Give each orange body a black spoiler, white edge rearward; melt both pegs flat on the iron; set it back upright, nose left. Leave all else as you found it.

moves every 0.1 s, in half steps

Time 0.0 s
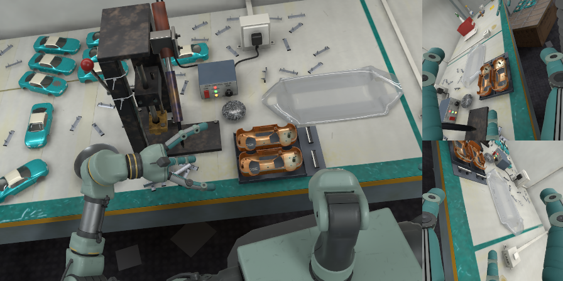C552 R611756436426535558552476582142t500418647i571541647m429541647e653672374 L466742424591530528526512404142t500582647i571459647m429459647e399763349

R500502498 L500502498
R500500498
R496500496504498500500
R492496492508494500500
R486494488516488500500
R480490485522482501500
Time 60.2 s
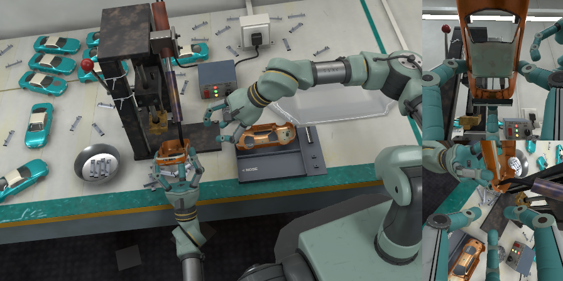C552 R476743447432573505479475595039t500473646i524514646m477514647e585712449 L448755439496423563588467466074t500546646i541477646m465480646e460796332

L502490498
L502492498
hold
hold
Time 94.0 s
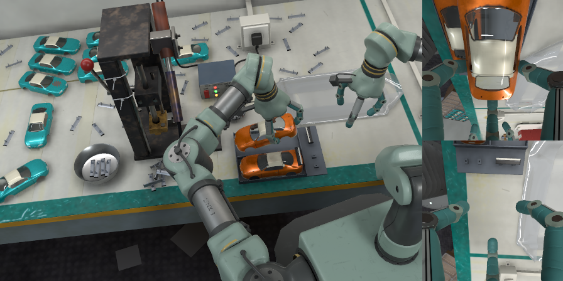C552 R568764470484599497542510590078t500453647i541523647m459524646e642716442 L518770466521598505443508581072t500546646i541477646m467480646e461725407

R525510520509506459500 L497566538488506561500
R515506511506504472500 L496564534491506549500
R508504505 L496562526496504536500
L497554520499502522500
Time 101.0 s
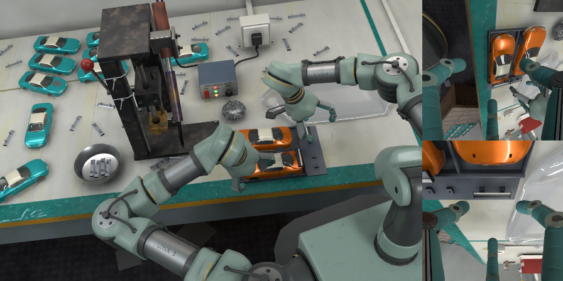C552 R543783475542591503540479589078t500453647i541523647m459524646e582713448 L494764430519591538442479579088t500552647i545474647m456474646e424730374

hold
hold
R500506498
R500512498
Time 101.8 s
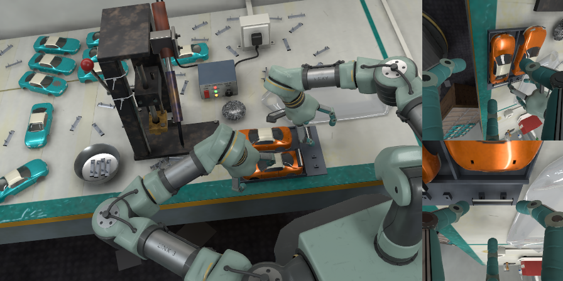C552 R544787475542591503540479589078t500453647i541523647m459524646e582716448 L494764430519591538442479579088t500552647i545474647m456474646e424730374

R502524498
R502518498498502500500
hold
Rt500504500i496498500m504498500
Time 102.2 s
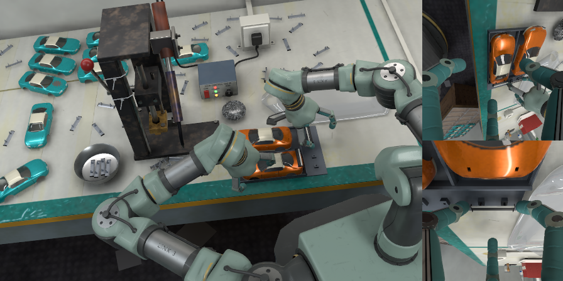C552 R544790475542591502541479589078t500454647i541523647m459523646e582718448 L494764430519591538442479579088t500552647i545474647m456474646e424730374

Rt500507500i494497500m506496500
Rt500504500m505497500
Rt500502500i498499500m502499500
Rt500499500i501500500m504498500
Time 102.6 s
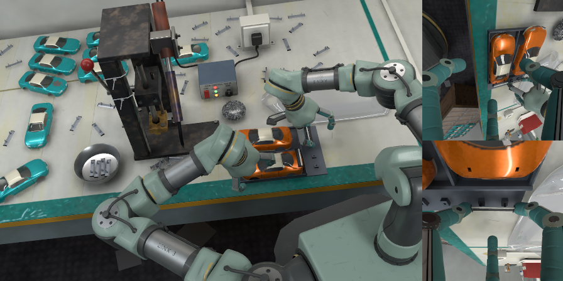C552 R544790475542591502541479589068t500458647i537522647m464521646e582718448 L494764430519591538442479579088t500552647i545474647m456474646e424730374

hold
Rm504498500
Rt500504499i495496499m503498499
Rt500507499i492495499m505497499
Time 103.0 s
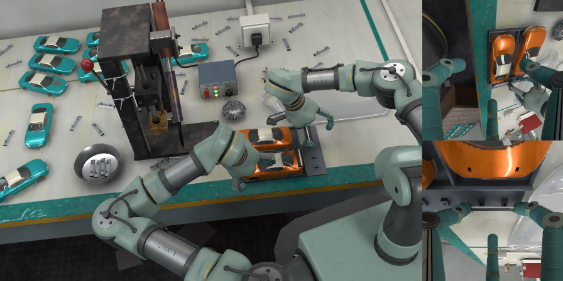C552 R544790475542591502541479589065t500458646i536521647m469518646e582718448 L494764430519591538442479579088t500552647i545474647m456474646e424730374

hold
Rt500506499i493495499
Rt500506499
Ri494494498
hold
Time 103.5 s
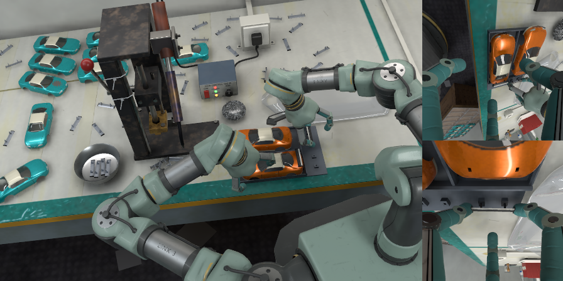C552 R544790475542591502541479589060t500459646i535522646m472516646e582718448 L494764430519591538442479579088t500552647i545474647m456474646e424730374

hold
R502496498
R502490498502500500500i495493499
R502476500504508504500
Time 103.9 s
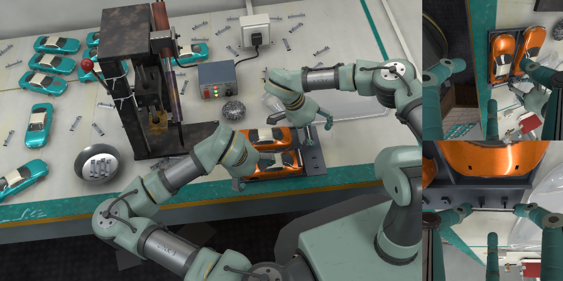C552 R544789475542591502541479589060t500459646i535522646m472516646e582718448 L494764430519591538442479579088t500552647i545474647m456474646e424730374

R502464500507518511500
R502450500512540523500
R500446498518560531500
R494448498522580536500e571508511 Le500498500
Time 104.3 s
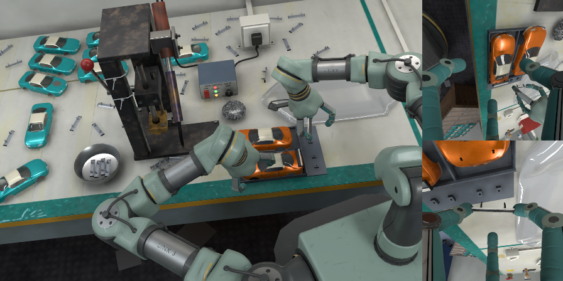C552 R544781475531595501562479575060t500459646i535522646m472516646e589714450 L494764430519591538442479579088t500552647i545474647m456474646e424730374

R488458497522594534500
R478474497518604529500 L500502500
R472486498514610525500
R466492498513610521500i496492499
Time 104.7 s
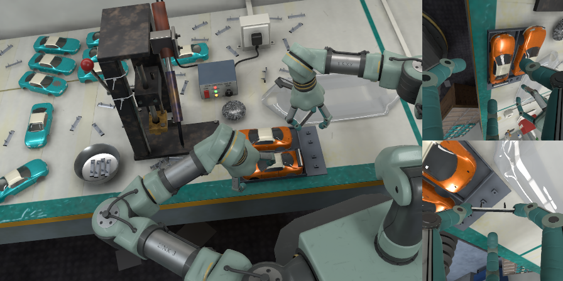C552 R539776475514599498596487526060t500459646i535522646m472516646e596719450 L494764430519591538442479579088t500552647i545474647m456474646e424729374

R466494496511612519500
R466496496509612519500
R466496496505612520500
R470496498497610522500
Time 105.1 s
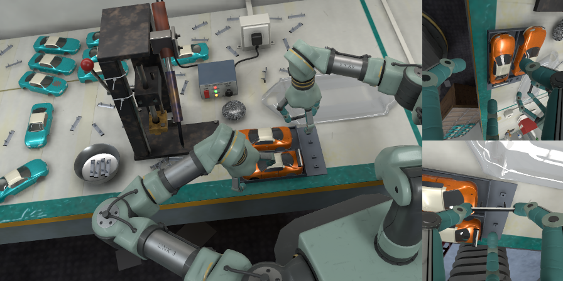C552 R533776474501600498593498464061t500459646i536521646m472516646e597725450 L494764430519591538442479579088t500552647i545474647m456474646e424729374

R472496498486608523500
R474498496478606527500
R476498498472606528500e517550491
R476498498470604530500
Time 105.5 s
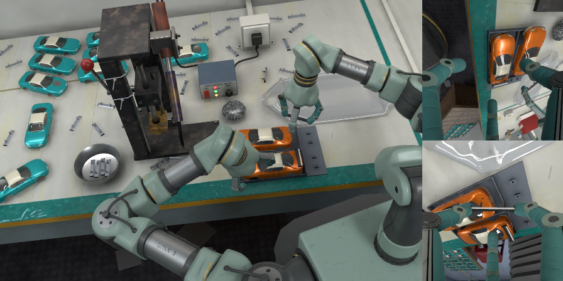C552 R528775474482598490556502417061t500459646i536521647m472516646e599733449 L494764430519591538442479579088t500552647i545474647m456474646e424729374

R476498498470604530500
R476498496470604532500
R478500497472604530500e528576476
R480506495472594526500e526570474
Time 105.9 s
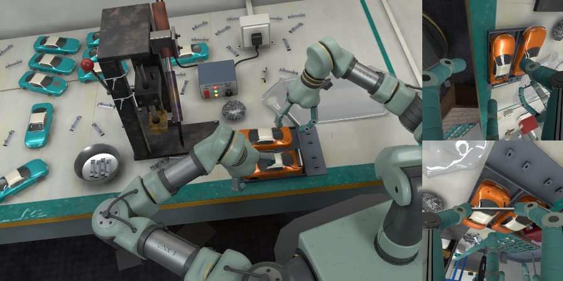C552 R523774474460591491501491400061t500459646i536521647m472516646e603744446 L494764430519591538442479579088t500552647i545474647m456474646e424729374

R484514497475582520500e524554478
R486524495479562515500e513544481
R492532497483546507500
R494532498488528503500
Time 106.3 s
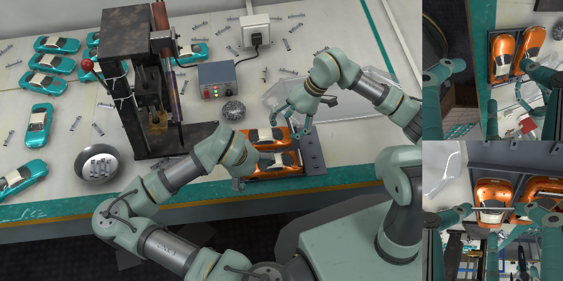C552 R521778474451587497467478408061t500459646i536521647m472516646e606753442 L494764430519591538442479579088t500552647i545474647m456474646e424729374

R498526498492518501500
hold
R500508498498504500500
R500502498
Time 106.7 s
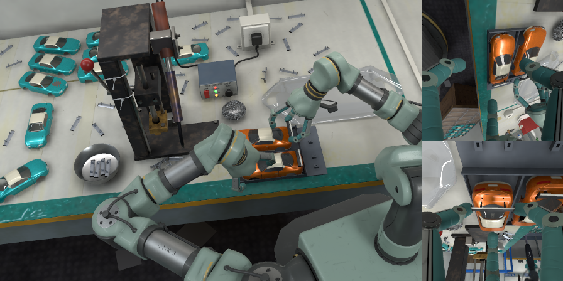C552 R521780474450587497462475411061t500459646i536521647m472516646e606755441 L494764430519591538442479579088t500552647i545474647m456474646e424729374

hold
hold
R498500498
R496500498
R496504500
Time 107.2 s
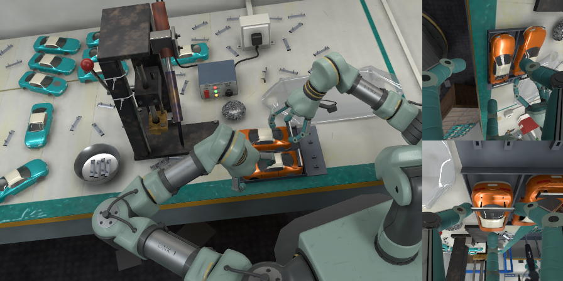C552 R520780474450587497462475411061t500459646i536521647m472516646e605755441 L494764430519591538442479579088t500552647i545474647m456474646e424729374

R496510500
R498514500
R500514498
R500510498
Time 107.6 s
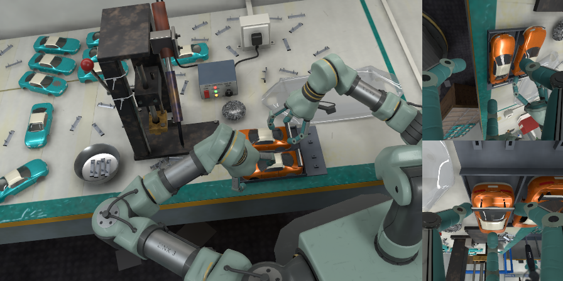C552 R520782474450587497462475411061t500459646i536521647m472516646e605756441 L494764430519591538442479579088t500552647i545474647m456474646e424729374

R500508498
R500508498
R500508498
hold
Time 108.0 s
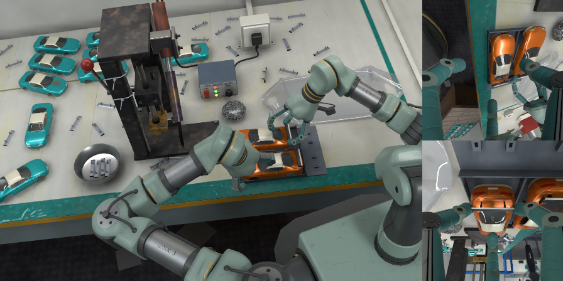C552 R520783474450587497462475411061t500459646i536521647m472516646e605757440 L494764430519591538442479579088t500552647i545474647m456474646e424729374

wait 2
Rt500504499i496494499
Rt500501500i499498500
Rt500499500i501500500m499500500
Rt500498500i502501500m498501500
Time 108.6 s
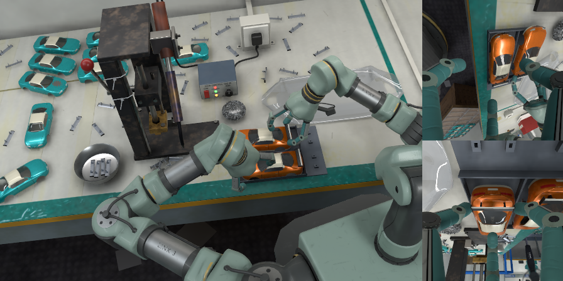C552 R520783474450587497462475411063t500458646i537522647m472516646e605757440 L494764430519591538442479579088t500552647i545474647m456474646e424729374

Rt500497500i503502500m496502500
Rt500496500i504502500m496503500
Rt500496500m491506501
Rt500498500i501500500m492505501
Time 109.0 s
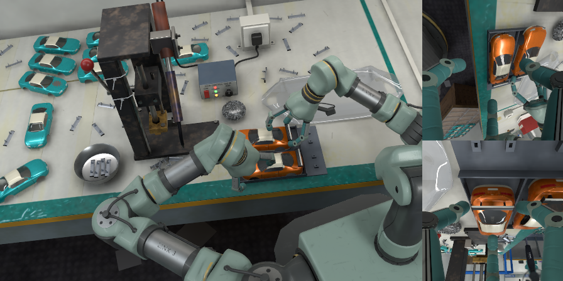C552 R520783474450587497462475411074t500453646i540524647m465521646e605757440 L494764430519591538442479579088t500552647i545474647m456474646e424729374

Rm493504501
hold
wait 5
R502498498
R502492498
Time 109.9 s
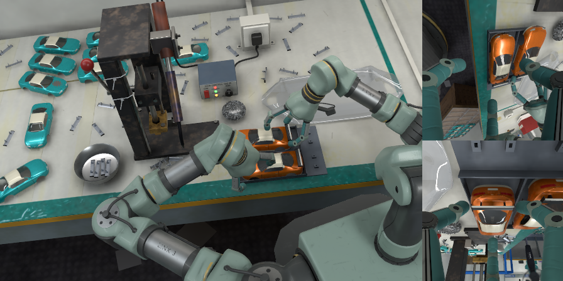C552 R520783474450587497462475411077t500453646i540523647m460523647e605757440 L494764430519591538442479579088t500552647i545474647m456474646e424729374

R504484498
R504478498t500504500i496498500m504498500
R506482500t500512500i490494500m510494500
R506490498t500512500i490494500m510494500
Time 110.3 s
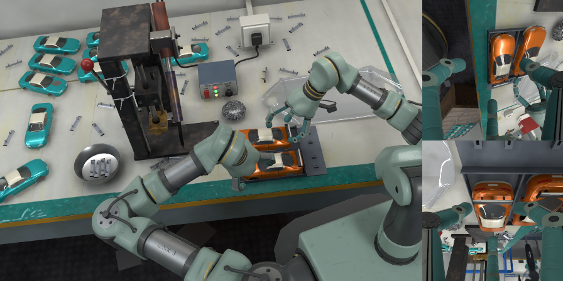C552 R520780474450587497462476411064t500461647i535520647m466520647e605755441 L494764430519591538442479579088t500552647i545474647m456474646e424729374

R506498498t500512500i489494500m511493500
R506502498t500502500i498499499m502498499
R506504498t500505499i494496498m507496498
R506504498t500503500i497498500m504498500
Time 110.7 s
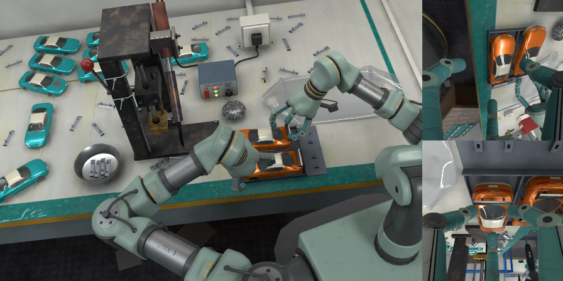C552 R521780474450587497462475411046t500469646i527516646m474515646e606755441 L494764430519591538442479579088t500552647i545474647m456474646e424729374

R506504498t500504500
R506502498t500503501i497499501m502499501
Rt500502499i497498499m503498499
Rt500505499i493496498m507496498
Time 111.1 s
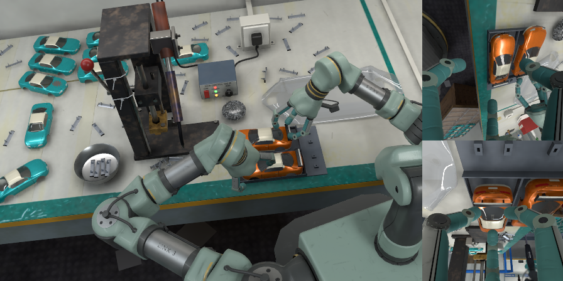C552 R522780474450587497462475411038t500472646i524514646m477513646e607755441 L494764430519591538442479579088t500552647i545474647m456474646e424729374

R502502498t500501500i499499500m501500500
Rm498501501
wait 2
R500504500
R500506500
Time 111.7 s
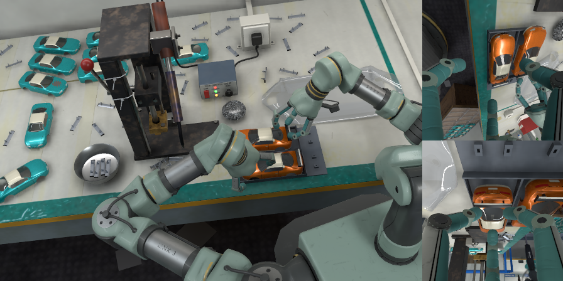C552 R522781474450587497462475411038t500473646i523513646m477513647e607755441 L494764430519591538442479579088t500552647i545474647m456474646e424729374

R500508498
R500508498
hold
hold
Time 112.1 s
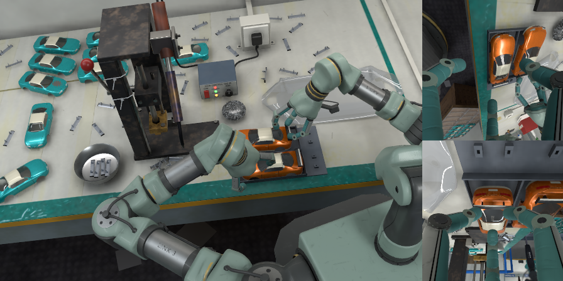C552 R522781474450587497462475411037t500473646i523513646m477513647e607756441 L494764430519591538442479579088t500552647i545474647m456474646e424729374

hold
R500506498
R500508498i501500501
R500512498
R500514498i502500501
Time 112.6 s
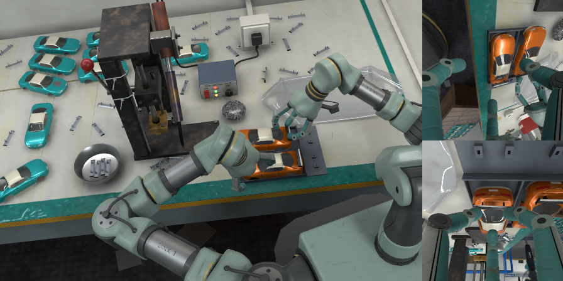C552 R522782474450587497462476411037t500474646i522514646m477513647e607756441 L494764430519591538442479579088t500552647i545474647m456474646e424729374

R500518498498500500500t500499501
R498522498
R498524498t500498501i504499501
R498524496t500497501
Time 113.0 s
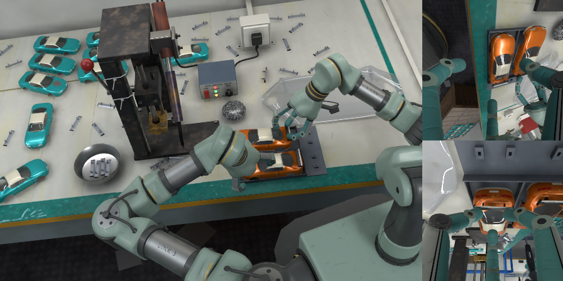C552 R522782474450587497462476411036t500475646i521515646m477513647e607756440 L494764430519591538442479579088t500552647i545474647m456474646e424729374

Ri505498502
Rt500495502i506498502
hold
Rt500495502i507497502
Rt500494502i508497502
hold
R498518496t500494503i509497503
R500506496t500494503
R508492495502494498500t500493503i510497503
